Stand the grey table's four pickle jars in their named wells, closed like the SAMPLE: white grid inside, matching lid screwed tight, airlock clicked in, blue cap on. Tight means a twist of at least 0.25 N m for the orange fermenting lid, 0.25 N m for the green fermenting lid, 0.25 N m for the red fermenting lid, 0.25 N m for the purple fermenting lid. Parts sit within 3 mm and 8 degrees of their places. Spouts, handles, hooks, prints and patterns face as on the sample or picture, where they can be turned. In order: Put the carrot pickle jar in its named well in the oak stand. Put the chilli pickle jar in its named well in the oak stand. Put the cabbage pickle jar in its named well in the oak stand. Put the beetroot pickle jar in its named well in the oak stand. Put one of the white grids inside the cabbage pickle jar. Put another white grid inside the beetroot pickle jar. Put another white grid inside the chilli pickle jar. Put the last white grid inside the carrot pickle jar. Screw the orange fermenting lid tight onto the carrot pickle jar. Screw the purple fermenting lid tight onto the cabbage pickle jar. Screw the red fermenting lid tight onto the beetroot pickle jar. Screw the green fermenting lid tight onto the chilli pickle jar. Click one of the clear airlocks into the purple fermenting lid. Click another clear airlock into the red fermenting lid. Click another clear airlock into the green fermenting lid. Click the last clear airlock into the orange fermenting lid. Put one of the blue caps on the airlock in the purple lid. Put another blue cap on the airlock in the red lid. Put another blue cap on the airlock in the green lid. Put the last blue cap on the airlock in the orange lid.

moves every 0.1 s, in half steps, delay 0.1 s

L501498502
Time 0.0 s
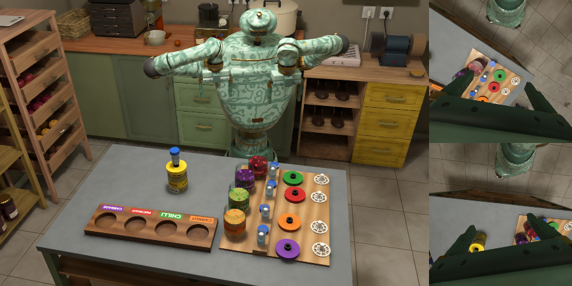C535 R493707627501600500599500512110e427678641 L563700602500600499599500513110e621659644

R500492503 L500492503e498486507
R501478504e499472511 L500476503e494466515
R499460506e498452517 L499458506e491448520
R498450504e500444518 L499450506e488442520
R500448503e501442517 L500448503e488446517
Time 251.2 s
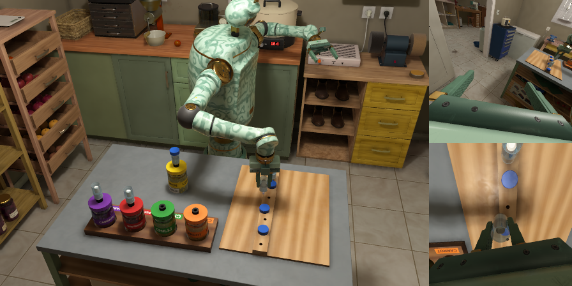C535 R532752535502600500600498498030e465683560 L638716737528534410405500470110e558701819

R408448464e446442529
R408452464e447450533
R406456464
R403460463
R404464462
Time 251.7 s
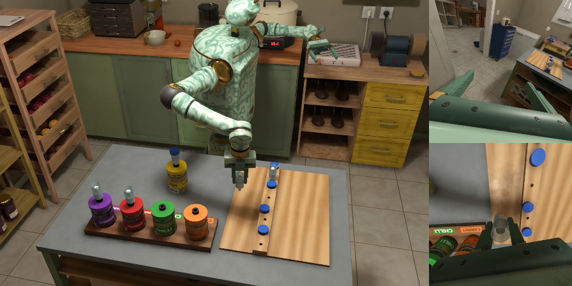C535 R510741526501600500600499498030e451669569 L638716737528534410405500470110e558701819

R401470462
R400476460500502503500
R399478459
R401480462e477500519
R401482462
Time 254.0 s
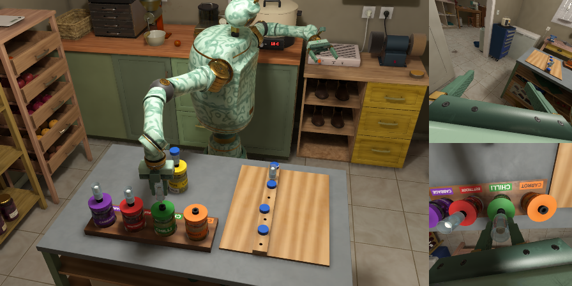C535 R446734501501600500600499497030e444672573 L638716737528534410405500470110e558701819

R499518498
R497518500
R500520500
R500526500
R500530500
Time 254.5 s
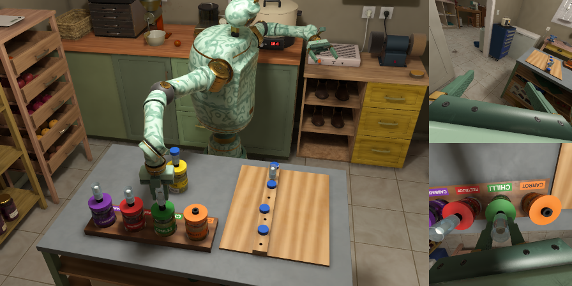C535 R446739501502600500600498497030e444674573 L638716737528534410405500470110e558701819

R500528500
R499530498
R500532497
hold
hold
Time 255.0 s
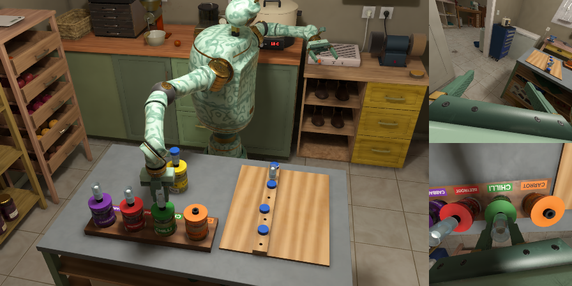C535 R446740501502600499600498497030e445674572 L638717738528534410405499470110e558701819

hold
R500524497
R500514497
R500506500
R500498500500500500500
R500496500
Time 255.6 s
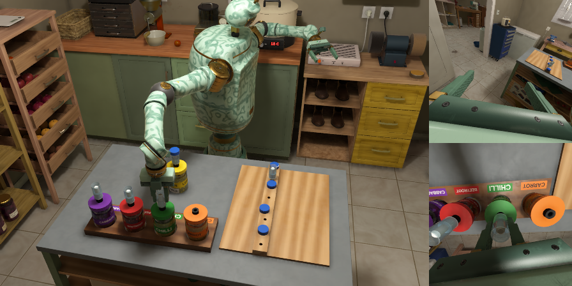C535 R446740501501600500600499497030e444674573 L638716737528534410405500470110e558701819

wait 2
R498500501
R498504501500500500521
hold
R500504500
hold
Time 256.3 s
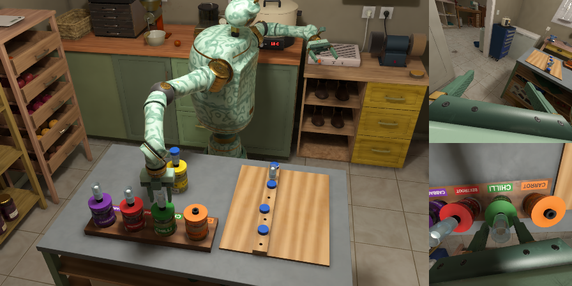C535 R446740501501600500600499497051e444674573 L638716737528534410405500470110e558701819

R500498500
R500486500
R500472500
R500458500
R505450503
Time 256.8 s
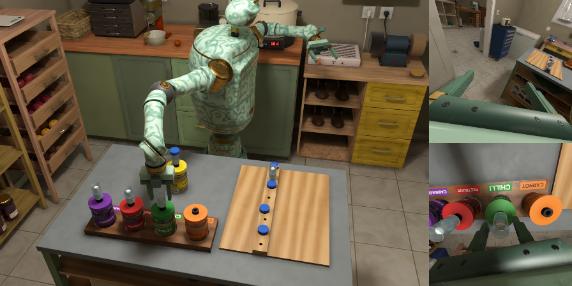C535 R446733501502600500600498497051e444672573 L638716737528534410405500470110e558701819

R524452517500492500500e486480517
R548460530498482501500
R570474544498476501500
R581490552501474502500
R586500551503472500500
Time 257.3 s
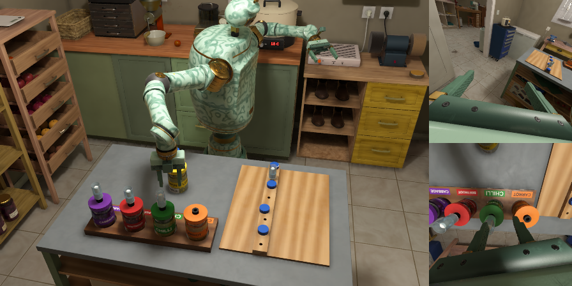C535 R459726510500600499599500512051e439665579 L638716737528534410405500470110e558701819

R583506548503470500500
R586510548502468499500
R587512550502466499500e499506498
R591514552502464499500
R593514553502466499500
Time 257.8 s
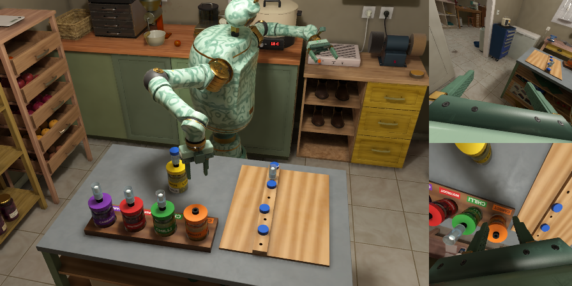C535 R482728522499600499591501541051e439664580 L638716737528534410405500470110e558701819

R593516553502468499500
R593516553502468499500
R591516552502466499500e526522471
R590518550502468499500e532526466
R589520551502468499500e535530464
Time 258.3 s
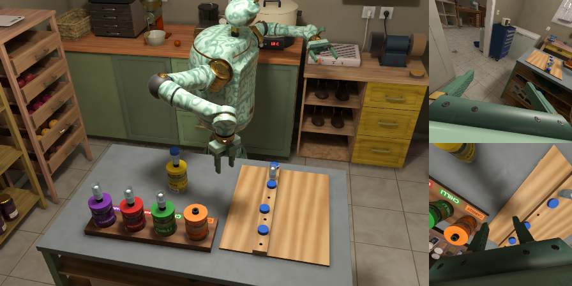C535 R508733537499600499573501568051e445668573 L638716737528534410405500470110e558701819

R587524556502468499500
R585528557502466499500
R584532558502466499500
R581536558502468499500
R578538558502468499500
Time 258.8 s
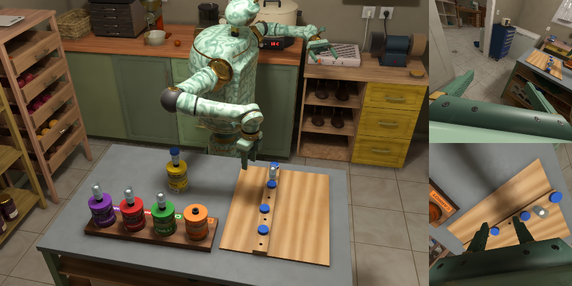C535 R531741552499600500550500587051e458678563 L638716737528534410405500470110e558701819

R576542562502468499500
R573544561500468500500
R568544558500470500500
R560538551502472499500
R544526539500480497500
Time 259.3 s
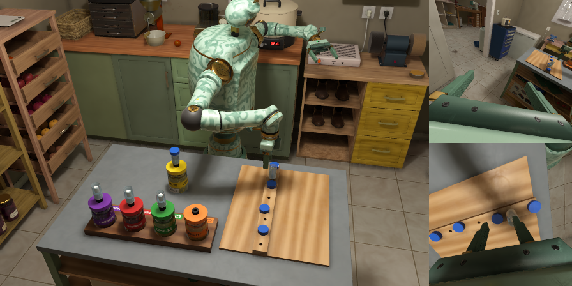C535 R549752567499600500524500597051e476694557 L638716737528534410405500470110e558701819

R529516523499488498500
R513506510500494500500
R503502503
hold
hold
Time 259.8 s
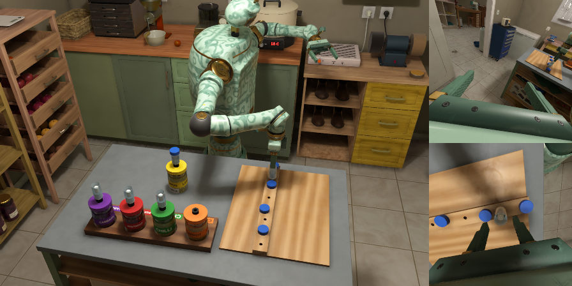C535 R551753569500600500520500598051e480697557 L638716737528534410405500470110e558701819

hold
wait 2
R500508500
R500520500
R500536500500500497500
R500548500
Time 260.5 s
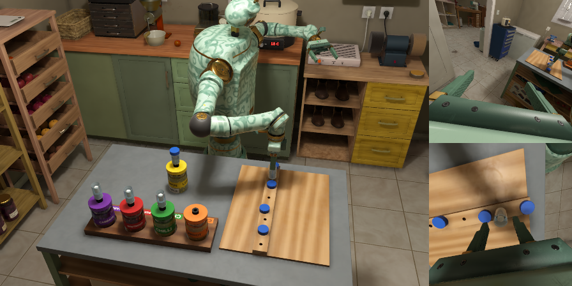C535 R551758569500600500520500598051e480698557 L638716737528534410405500470110e558701819

R500546500
R500540500
R500528500
R500516500
hold
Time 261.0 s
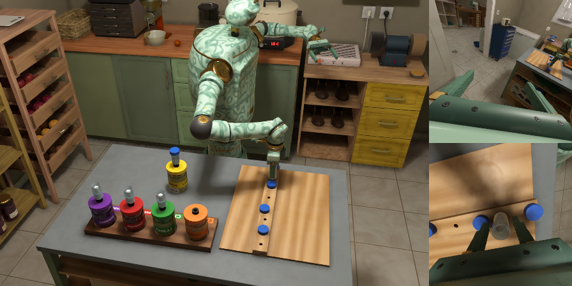C535 R552767569501600500520500598051e480701557 L638716737528534410405500470110e558701819

hold
hold
R500500500500500500460
R500500500500500500460
R498500501500500500460
R498500501500500500490
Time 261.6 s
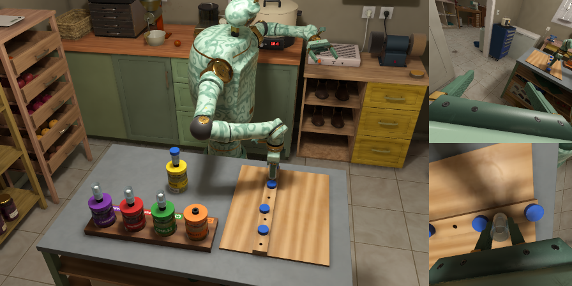C535 R552767569501600500520500598030e480702557 L638716737528534410405500470110e558701819

R500500500500500500490
R500500500500500500490
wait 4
R500492500
R500484500
R500474500
R496468498
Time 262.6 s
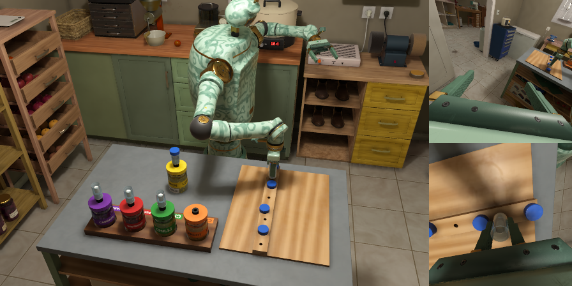C535 R552765569501600500520500598030e480700557 L638716737528534410405500470110e558701819

R483460486
R466452468
R449446451
R438446440
R431446435
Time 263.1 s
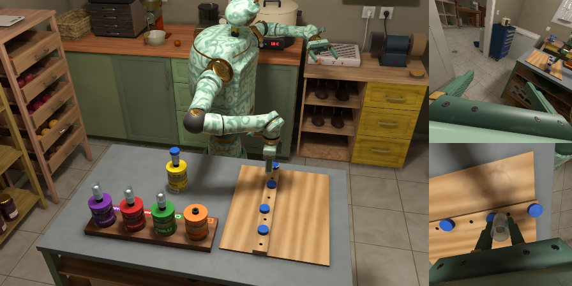C535 R544753561501600500520500598030e469688558 L638716737528534410405500470110e558701819

R430448433
R429452432e446450526
R427456430
R427462430498500501500
R426466429
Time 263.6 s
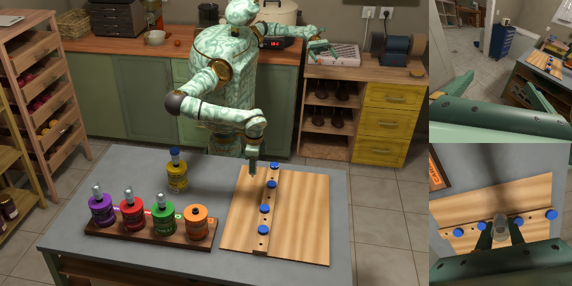C535 R525741543502600500520499598030e455675565 L638716737528534410405500470110e558701819

R425470427
R423476428
R422478427500500503500e479496515
R424480426
R422482424
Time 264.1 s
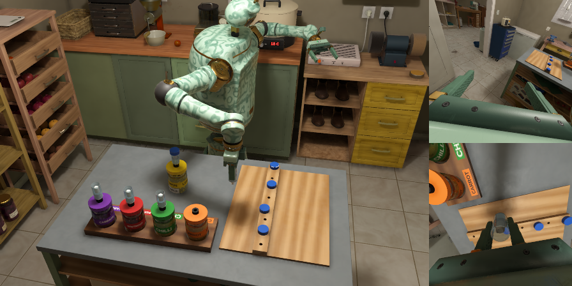C535 R505734524501600500520499598030e449671570 L638716737528534410405500470110e558701819

R422484427
R422486427
R424488426
R426494429
R434498435
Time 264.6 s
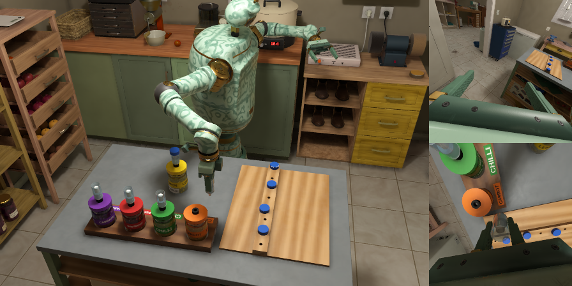C535 R484730505501600501520499598030e451673568 L638716737528534410405500470110e558701819

R451502452
R472504472
R489502486
hold
hold
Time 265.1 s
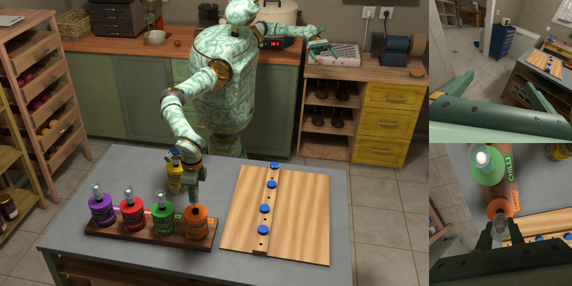C535 R475731496501600500520500598030e454676565 L638716737528534410405500470110e558701819

hold
hold
R500500500
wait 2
R500508500
R502516499502500499500
R502520499
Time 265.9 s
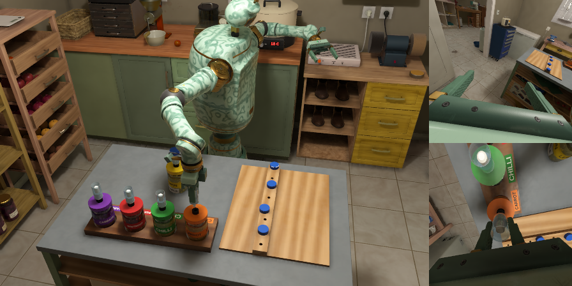C535 R475732496501600500520500598030e455677565 L638716737528534410405500470110e558701819

R502518499
R500518500
R498520501
R498524501
R500530500
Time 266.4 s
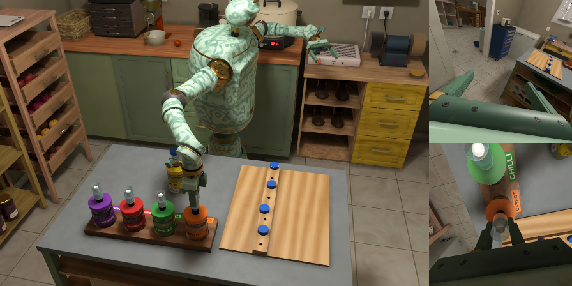C535 R476738495501600500520499598030e455678565 L638716737528534410405500470110e558701819

R500528500
R500532500500500500500
R500534500
hold
hold
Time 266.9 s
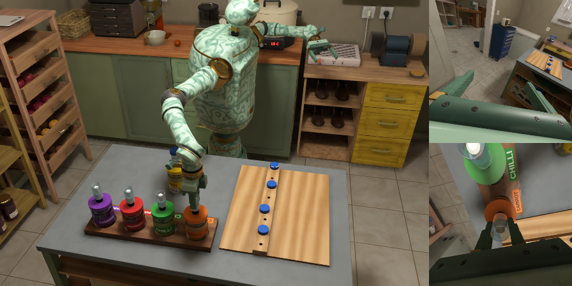C535 R476739496502600498521501598030e455678565 L638717738528534410405499470110e558701819

hold
R499524498
R500514500503500500500
R500506500500502500500
R500498500
R500496500
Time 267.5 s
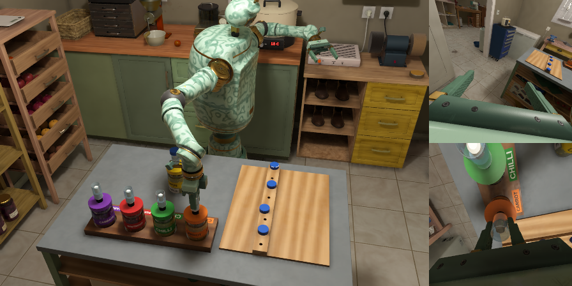C535 R476739496502600499521500598030e454677565 L638716737528534410405500470110e558701819

hold
hold
R500500500
R500504500500500500521
hold
hold
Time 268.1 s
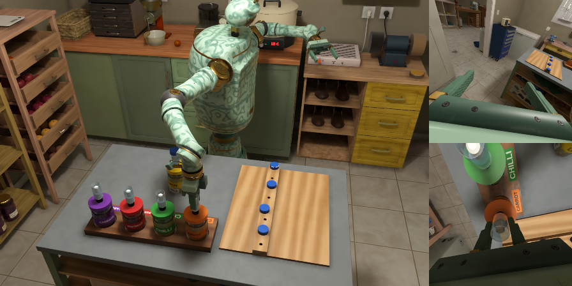C535 R476740496502600499521500598051e455677565 L638716737528534410405500470110e558701819

hold
R498498501
R498486501
R500472500
R500458500
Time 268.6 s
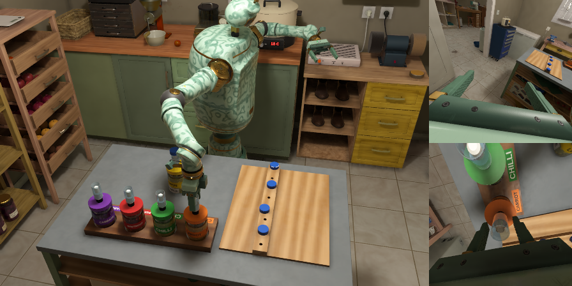C535 R476737496502600499521500598051e454677565 L638716737528534410405500470110e558701819

R504450499e502502499
R526450500500492503500
R551458502502484506500
R568478504503480510500
R575500503502480512503
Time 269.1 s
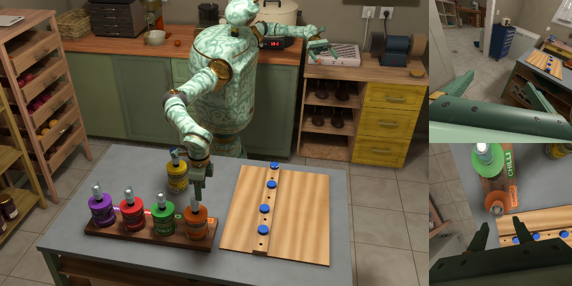C535 R486726496497600500510500599053e459679563 L638716737528534410405500470110e558701819

R578514501500476513500
R581520501500470513500
R585526503500468513500
R589532502499468514500
R587544502497468515500
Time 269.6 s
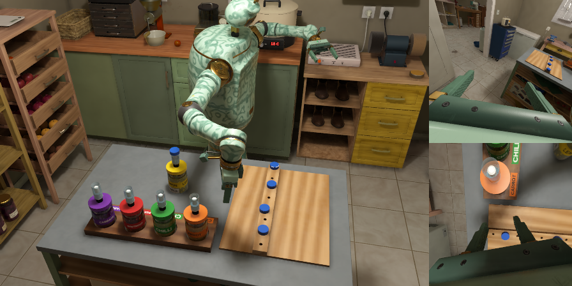C535 R506732496486599498486500599054e474689557 L638716737528534410405500470110e558701819

R581552501499468514500
R571558501496468514500
R564562499493466514500
R557570500493466514500
R553574498495468512500
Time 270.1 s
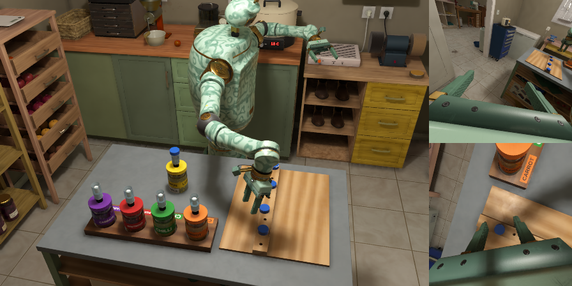C535 R525747496475596488457500590054e490700556 L638716737528534410405500470110e558701819

R548576499495470512500
R546572499493472511500
R533552499494480508500
R520532499497486505500
R507512499
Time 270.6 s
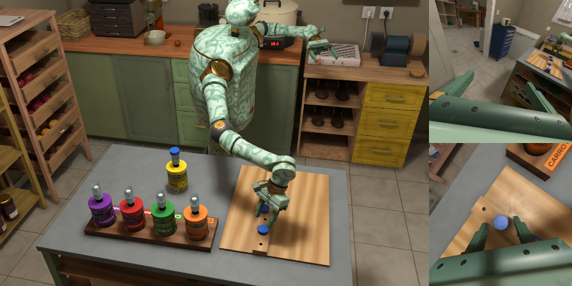C535 R535763496470593478438499579054e499708558 L638716737528534410405500470110e558701819

hold
hold
hold
R500500500
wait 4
R497508500499500498500
R496520498
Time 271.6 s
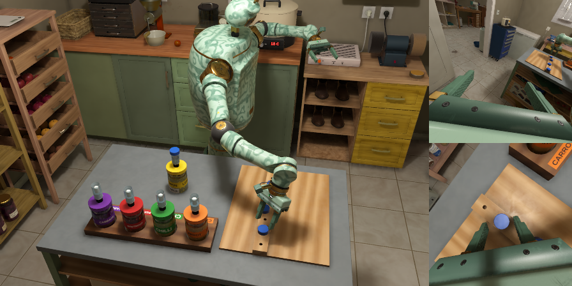C535 R535765495471593477439500579054e500708558 L638716737528534410405500470110e558701819

R496530498500498497500
R496536498
R497530500
R500518500
hold
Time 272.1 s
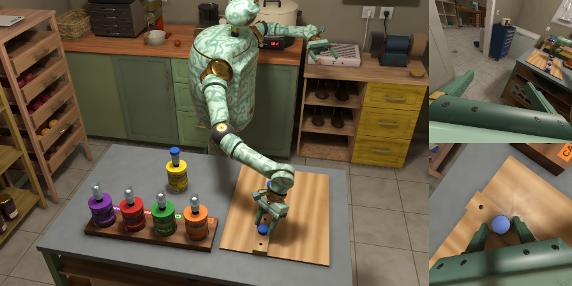C535 R535772495472593477438500578054e500711559 L638716737528534410405500470110e558701819

hold
hold
R500500500499500498460
R500500500499500498460
R498498501500500500460
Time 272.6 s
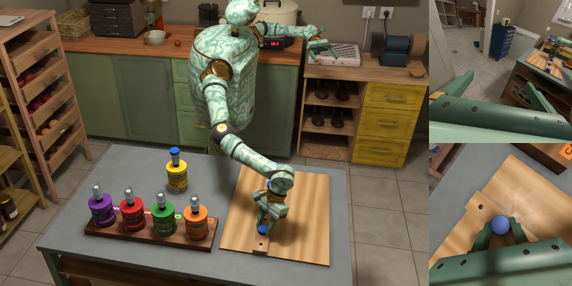C535 R535772495472593476438501578038e500711559 L638716737528534410405500470110e558701819

hold
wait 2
R500488500
R497474500
R481458502500502500500
R463446505500504500500
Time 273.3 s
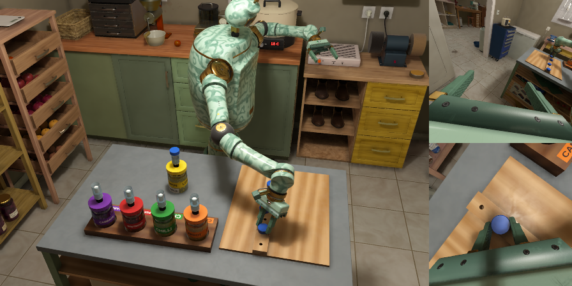C535 R535768495472593477438501578038e497709558 L638716737528534410405500470110e558701819

R441432507500506500500
R430426509502506499500
R422422509503506500500
R424424511501508502500
R422422509501508502500
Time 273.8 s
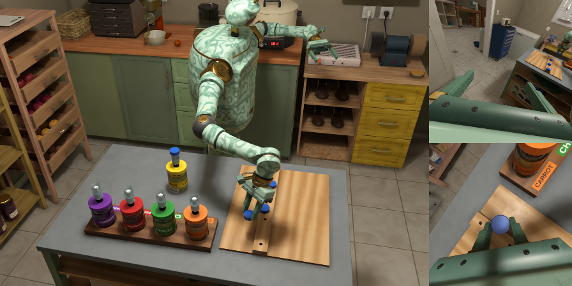C535 R516748498471593478442501582038e477696557 L638716737528534410405500470110e558701819

R422422509501508502500
R422422509503506500500
R422424509502506499500
R418424510500508500500e442438527
R414430511501508502500
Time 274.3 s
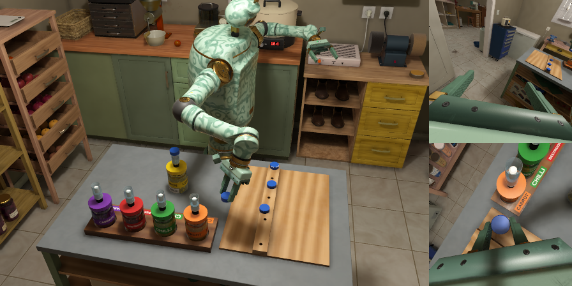C535 R498730500470593480447501585038e461678562 L638716737528534410405500470110e558701819

R411442511501508502500
R405450510500508500500
R401460511500506500500
R398470514501506502500e450474541
R395482514501506502500
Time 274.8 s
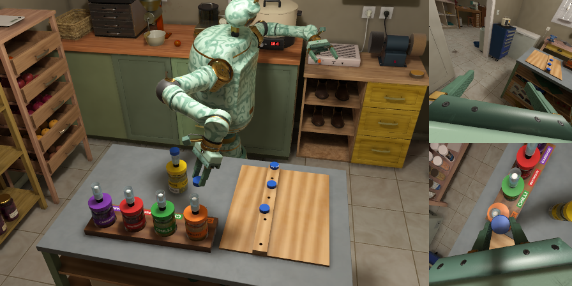C535 R473717503468593482452501588038e447666572 L638716737528534410405500470110e558701819

R394492512500508500500
R392496513500508500500
R392498513500506500500
R395502514501506502500e462508536
R392504513500506503500e465514533
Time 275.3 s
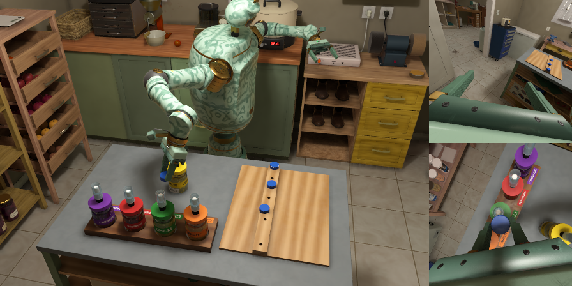C535 R442716507467593484458500591038e436665583 L638716737528534410405500470110e558701819

R394506512498506501500e468516531
R395508514500506500500e473518527
R395510514500506500500
R394512512500506503500
R396514512500508503500
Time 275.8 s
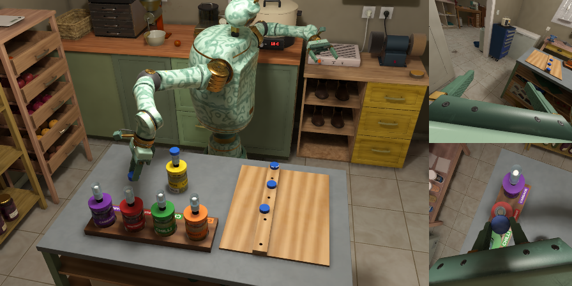C535 R417719510466593486463501593038e429670590 L638716737528534410405500470110e558701819

R396514512498508501500
R401514511500506500500
R411514511500504500500
R437510508500504503500
R460506505
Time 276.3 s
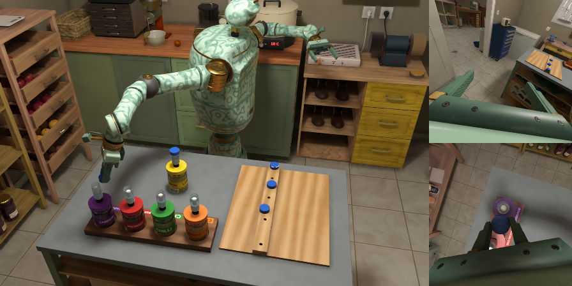C535 R391724513466593488468500595038e428676590 L638716737528534410405500470110e558701819

R483502501
R494500499
hold
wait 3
R502498499
hold
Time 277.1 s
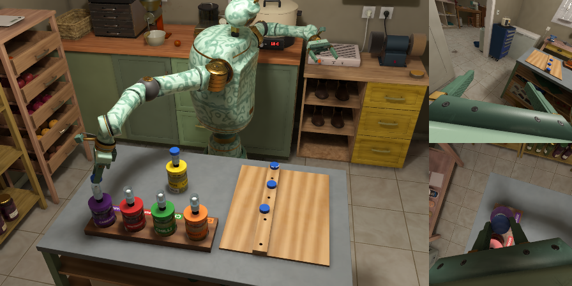C535 R388724514464593488468500595038e428676589 L638716737528534410405500470110e558701819

hold
hold
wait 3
R493506498500500497500
R489512496
R491516495
